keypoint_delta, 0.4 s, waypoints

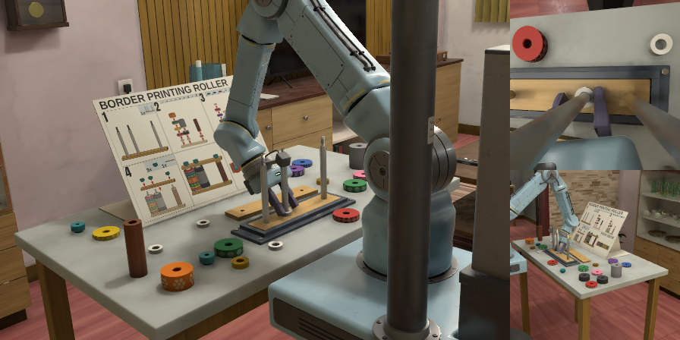R 32 453 1168, 46 82 -35, -60 0 -80, 42. Base. Camera 489, -2 30 96, 100 5 0

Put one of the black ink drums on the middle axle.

R480371536514500518486500481 B500500500
